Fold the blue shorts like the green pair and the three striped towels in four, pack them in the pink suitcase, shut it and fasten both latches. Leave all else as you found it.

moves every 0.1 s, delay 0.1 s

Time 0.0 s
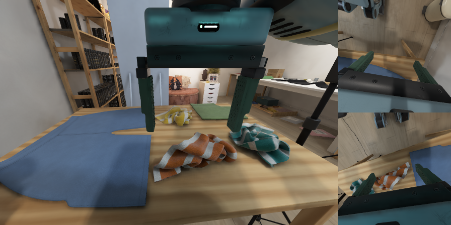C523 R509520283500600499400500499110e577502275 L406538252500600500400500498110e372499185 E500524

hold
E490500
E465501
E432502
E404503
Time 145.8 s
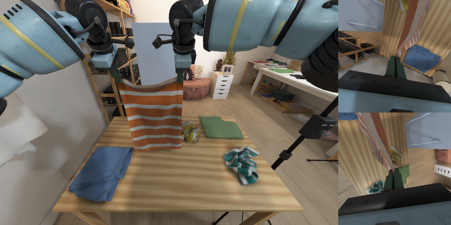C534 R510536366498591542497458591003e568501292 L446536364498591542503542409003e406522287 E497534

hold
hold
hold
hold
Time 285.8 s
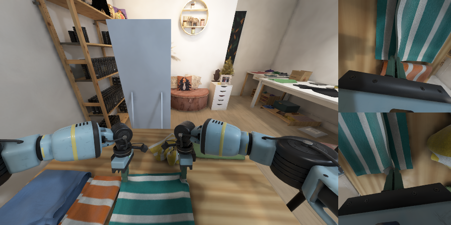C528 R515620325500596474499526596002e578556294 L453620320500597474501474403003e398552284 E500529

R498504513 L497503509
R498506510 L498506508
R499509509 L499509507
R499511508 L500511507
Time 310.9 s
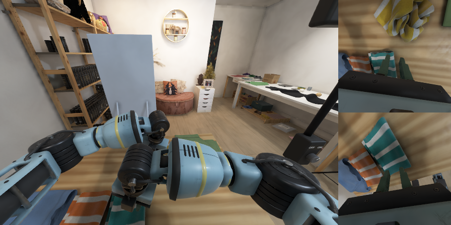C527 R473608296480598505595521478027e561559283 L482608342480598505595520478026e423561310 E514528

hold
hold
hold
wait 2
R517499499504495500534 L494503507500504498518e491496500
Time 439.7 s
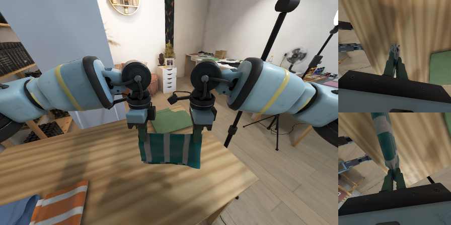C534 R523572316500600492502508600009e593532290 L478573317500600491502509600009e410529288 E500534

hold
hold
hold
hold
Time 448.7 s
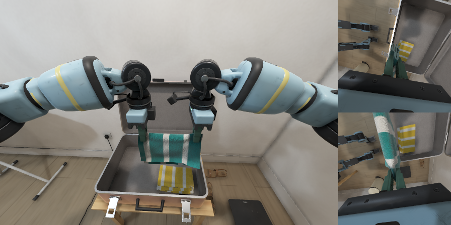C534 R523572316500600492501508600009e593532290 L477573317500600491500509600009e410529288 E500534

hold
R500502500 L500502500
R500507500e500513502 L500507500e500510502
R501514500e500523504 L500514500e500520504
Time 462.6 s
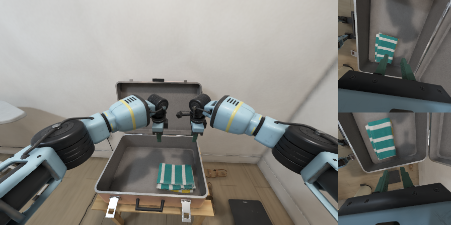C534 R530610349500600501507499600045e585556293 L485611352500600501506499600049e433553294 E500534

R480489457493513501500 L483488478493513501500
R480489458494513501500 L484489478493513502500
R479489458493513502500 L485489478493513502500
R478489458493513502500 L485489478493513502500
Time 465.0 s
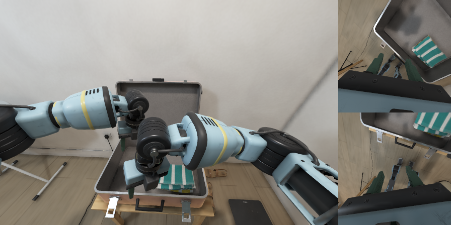C534 R479597286478597489586524545060e568559295 L459598326478597488586525545060e409540289 E500534

B500501507
B500502513
B499503518
B499503524
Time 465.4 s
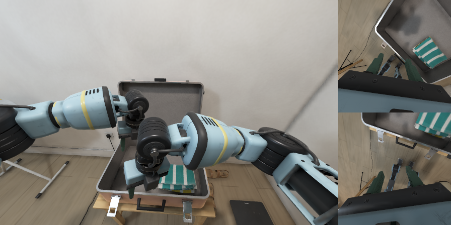C534 R480597286478597489586524545060e568559295 L459597326478597488586525545060e408540289 E500534

B499504529
B499505534
B498505538
B498506543
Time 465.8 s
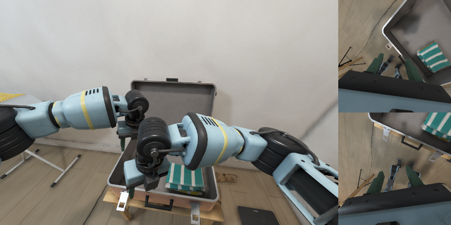C534 R480597286478597489586524545060e568559295 L459597326478597488586525545060e408540289 E500534

B498507548
B498507552
B498507557
B498508561
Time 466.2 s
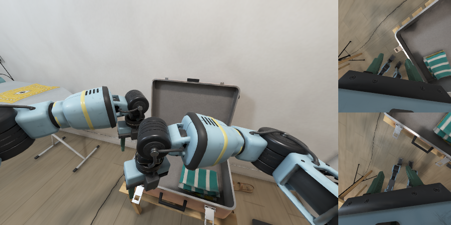C534 R480597286478597489586524545060e568559295 L459598326478597488586525545060e408540289 E500534

B498509564
B497509568
B497510571
B497510575
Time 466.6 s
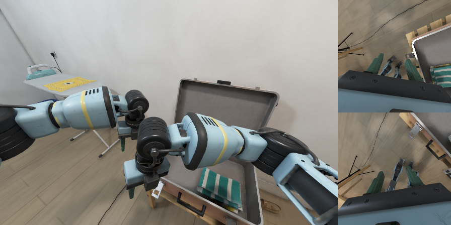C534 R480597286478597489586524545060e564559296 L459598326478597488586525545060e405540286 E500534

B497510577
B496511580
B496511581
B496511583
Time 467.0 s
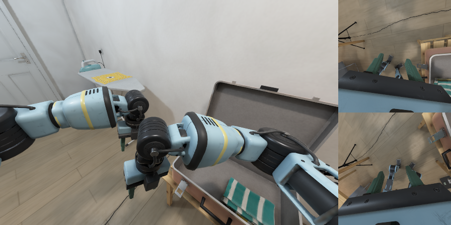C534 R480597286478597489586524545060e564559296 L459598326478597488586525545060e405540286 E500534

B497511585
B497512586
B496512586
B496512587
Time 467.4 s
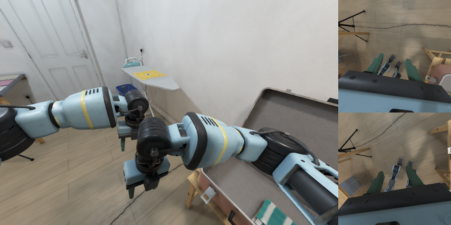C534 R480597286478597489586524545060e568559295 L459598326478597488586525545060e408540289 E500534

B496512588
B496511587
B496511588
B497511586
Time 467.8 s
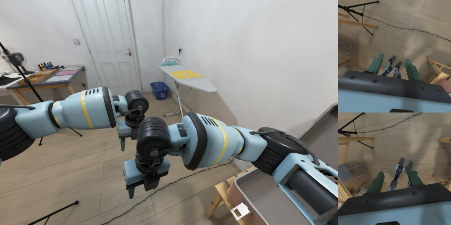C534 R480597286478597489586524545060e568559295 L459598326478597488586525545060e408540289 E500534

B497512585
B497512584
B496511581
B496511580
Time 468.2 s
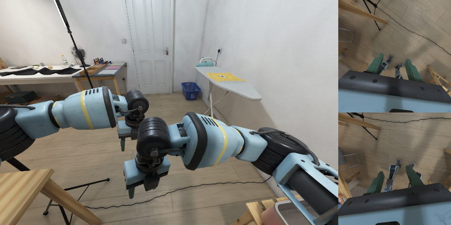C534 R480597286479597489586524545060e568559295 L459598326478597488586525545060e408540289 E500534

B497510578
B497510575
B497510572
B497509567
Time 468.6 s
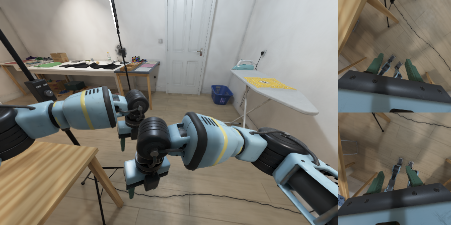C534 R480597286478597489586524545060e568559295 L459598326478597488586525545060e408540289 E500534

B497508564
B498508562
B498508557
B498508553
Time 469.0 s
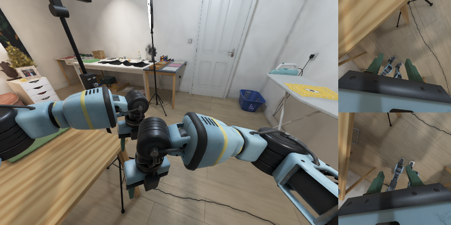C534 R480597286478597489586524545060e565559296 L459597326478597488586525545060e406540287 E500534

B498507548
B498506545
B499505539
B499504534
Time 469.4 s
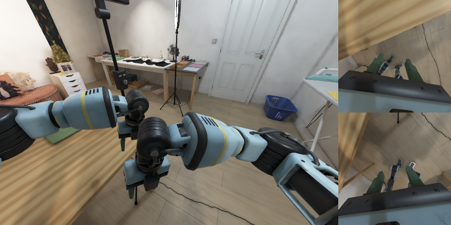C534 R480597286479597489586524545060e566559296 L459597326478597488586525545060e407540288 E500534

B499504529
B499503524
B499503519
B500502514
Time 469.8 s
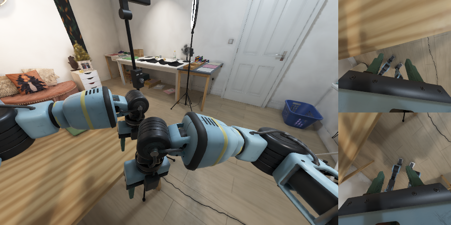C534 R480597286478597489586524545060e568559295 L459598326478597488586525545060e409540289 E500534

B500501508
B500501504
B501503505
B503508511
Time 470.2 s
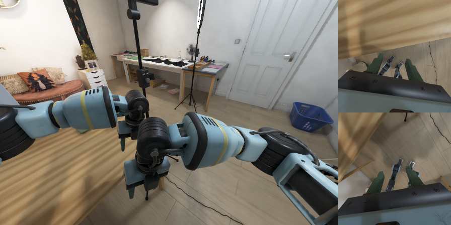C534 R480597286478597489586524545060e567559295 L459597326478597488586525545060e408540289 E500534

B505514520
B507520528
B508524536
B509528542
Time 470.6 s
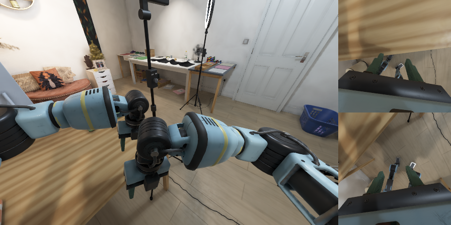C534 R479597286478597489586524545060e567559295 L459597326478597488586525545060e408540289 E500534

B510532546
B511535550
B512536552
B512537554
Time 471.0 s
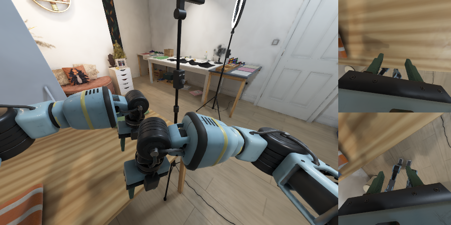C534 R480597286478597489586524545060e564559297 L459598326478597488586525545060e405540288 E500534

B512537554
B511536553
B511535550
B510532546
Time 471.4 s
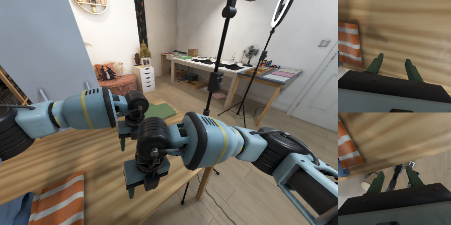C534 R480597286479597489586524545060e564559296 L459598326478597488586525545060e405540288 E500534

B509529542
B508524536
B507520529
B506515522
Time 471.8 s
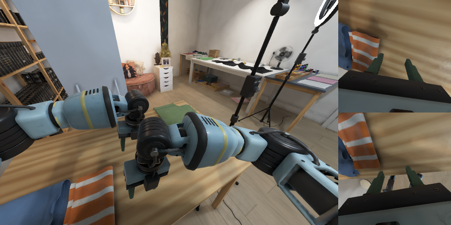C534 R480597286479597489586524545060e568559295 L459598326478597488586525545060e409540289 E500534

B503509514
hold
hold
hold
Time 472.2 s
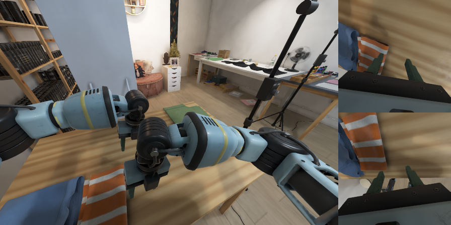C534 R480597286479597489586524545060e568559295 L459598326478597488586525545060e409540289 E500535

hold
hold
hold
hold
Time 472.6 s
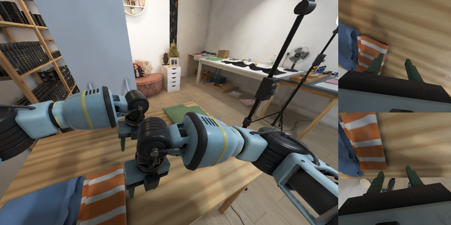C534 R480597286478597489586524545060e568559295 L459598326478597488586525545060e409540289 E500534

hold
hold
R492505494500501499500 L494505494500501499500
R485511487501503499500 L488511488501503498500
R480513484501503498500 L484513486501503498500
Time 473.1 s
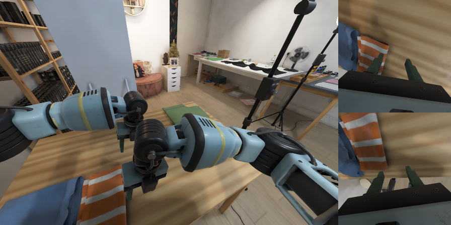C534 R476599283479597490587523543060e564560295 L457600324479597489587523544060e404541287 E500534

R481513484501503498500 L485513486501503498500
R482513485501503498500 L486513486500503498500
R482513484501503499500 L486513486500503498500
R481512484501503499500 L486512486501503498500
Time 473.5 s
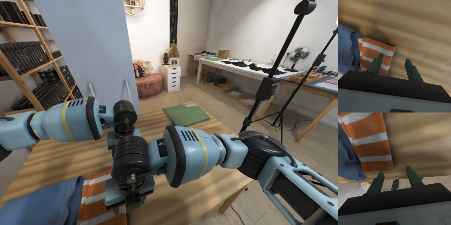C534 R468605276481598493590520539060e555562294 L450605317481598491589521540060e396544283 E500534

R482511486501503498500 L487512487501503498500
R489507491 L492507491
R497503497500501500500 L497503497500501500500
hold
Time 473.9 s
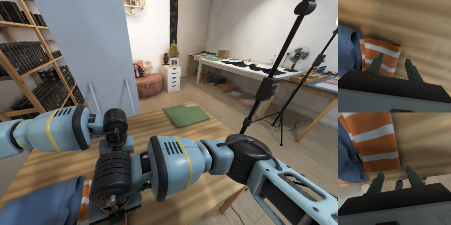C534 R464608272483598494591518537060e549563292 L447608314483598493591519537060e391545280 E500534

hold
R500513500 L501513498
R500526499 L501526496
R501532499 L501532495
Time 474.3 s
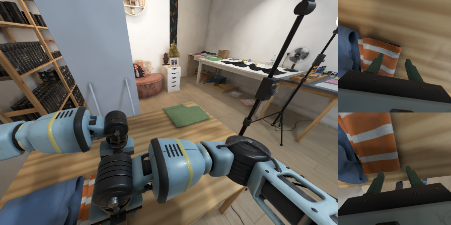C534 R464614272483598494591518537060e549566292 L447614313482598493591519537060e391548280 E500534

R501530500 L501529496
R500525500 L500525497
R500518500 L500518499
R500509500 L500509500
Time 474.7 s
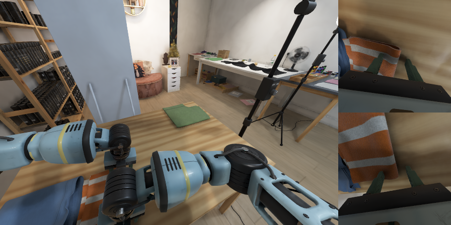C534 R464624272483598494591518537060e550572290 L447625312482598493591519537060e392554280 E500534

L500504500
R500501500
hold
R500501500499500500485 L499503500499500500485
R497501499498500503500 L496503499498500503500e504497503
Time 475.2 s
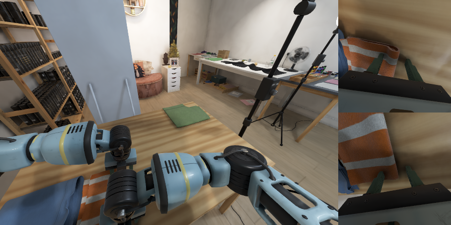C534 R464625272482598494591519536059e550572290 L447625312482598492591519537056e392554280 E500534

R494501498498500505500 L494503498498500506500
R496501499499500504500 L496502498
L496503499499500502500
hold
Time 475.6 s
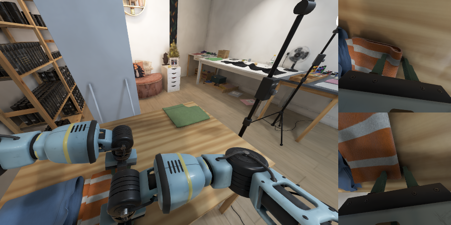C534 R462625271477597492590524536045e551574290 L446625312478597491590524537045e393552281 E500534

L497503499
hold
hold
R496501498498499504486 L494504497498500505486
R493501497497499508500 L491504496497500509500
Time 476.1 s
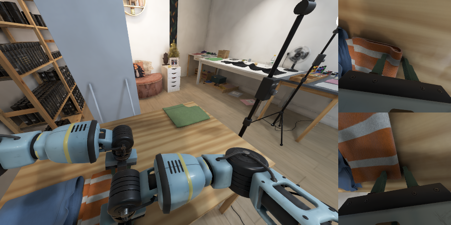C534 R462625271476597492590525536045e552574290 L446625312477597490590525537045e393553281 E500534

R494502498497500506500 L492504497497500507500
hold
hold
hold
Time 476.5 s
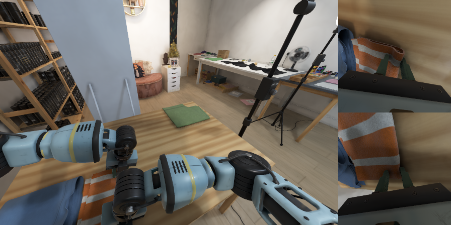C534 R461625271470595488588532535031e554576289 L445625311471595488588532536032e396552283 E500534

hold
R495501498500500501490 L492504497499500502490
R492501497499500502490 L489504496499500503490
R494501498499500502490 L492503497499500502490
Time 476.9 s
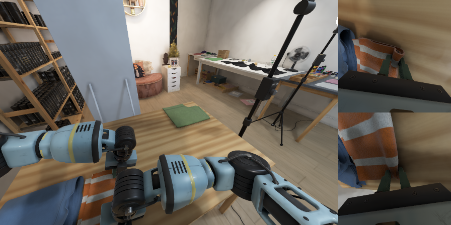C534 R460625270469594488587533535022e553577289 L443625310470594487587533536023e395552283 E500534

R498502499500500501490 L496503499499500501490
R500502500500500500492 L498504500499500501492
R500502500500500499493 L498504500500500501492
R500503500500500499494 L497505499500500500493
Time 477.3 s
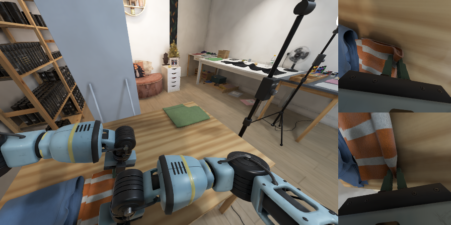C534 R459624270468594488587535535012e553577289 L442624310468594487587535536014e395552283 E500534

R500503500500500499494 L497505499500500500493
R500503499500500499494 L498505499500500500494
hold
hold
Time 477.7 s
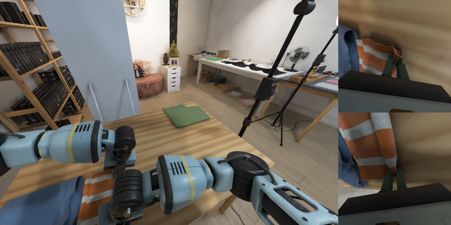C534 R458624270468594489587534535011e553577289 L442624310468594487587535536012e395552283 E500534

R502496500500499498500 L499498500500500498500
R503489501501499497500 L500491501500500497500
R503484501501500496500 L501487501501499496500
R503482501501500496500 L503484501502499496500
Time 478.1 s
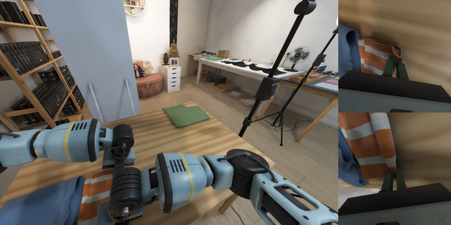C534 R459621270471595489588531536010e553575289 L443621310470595488588532536010e394551282 E500534

R503482501501500496500 L503482501502500497500
R503482501501499496500 L503481502501500497500
R504480505502497496500 L500479504501497496500
R504477509502494495500 L497477505502494495500
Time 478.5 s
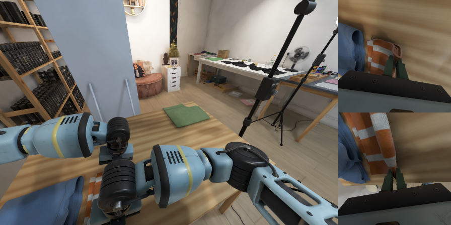C534 R461612271477597491589524538010e549568291 L444612311477597490589525538010e391547280 E500534

R505476510502493495500 L495476506503493495500
R505475510503493495500 L495475506503493495500
R505476510503493494500 L495476505502493495500e490487492
R505475510503492494500 L495475506503493495500
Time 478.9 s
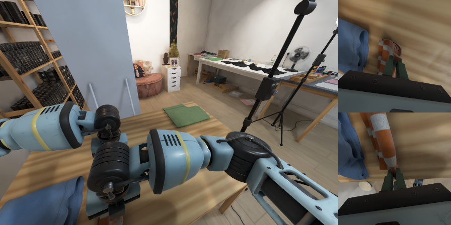C534 R463601276486599493587516547010e547559293 L442602313485599492586517548010e386543276 E500534

R505476511503492495500 L496476505503493495500
R507477511503493495500 L497477505503492495500
R516480513503492496500 L506480506502491497500
R526485514502490498500 L514485507501490498500
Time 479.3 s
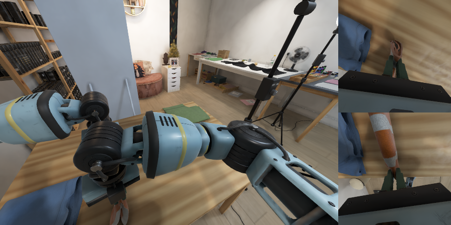C534 R466593280492600495582509556010e546553294 L441593315492600495582510557010e383540274 E500534

R532487516501489499500 L520487507501490499500
R533487516501489498500 L521488506501490500500
R532487516501489498500 L520487506501489499500
R531487516501490499500e530484502 L519487506502489499500
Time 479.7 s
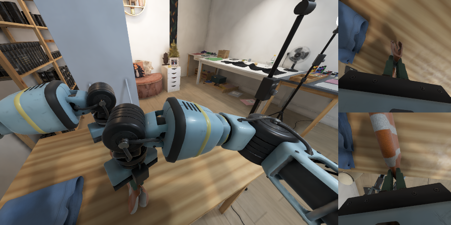C534 R479587286495600496573506568010e556549296 L449588318494600495573508568010e388537277 E500534

R531487516501490499500e531479501 L520487505502489499500
R531487516500489498500e529483499 L521488505501490500500e516490509
R531487517500489498500 L521487505501489500500
R530487517501489499500 L521486505501489499500
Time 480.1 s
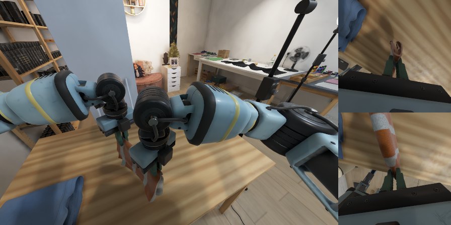C534 R492581294497600496562505578010e569542296 L457581320496600496561506579010e394534281 E500535

R530488517501489499500e528485495 L521488504501490499500
R529488517501489499500e526482494 L520488504501490499500
R525490516500489500500e522491495 L516491501501488500500
R521495514499488500500e517499496 L512495498500487501500
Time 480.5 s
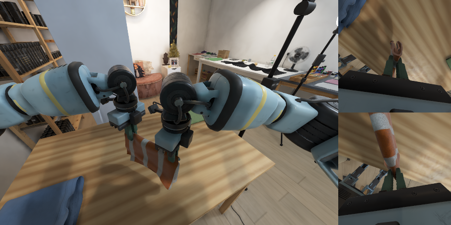C534 R505575302498600497547504588010e582536294 L467576322498600497546504589010e403530285 E500534

R518496514499486500500 L510496496499487501500
R517496514499486500500 L510496496499487500500
R517498513499487500500e512495496 L510499495499486500500
R517497514499487500500e512489495 L510497495499486500500
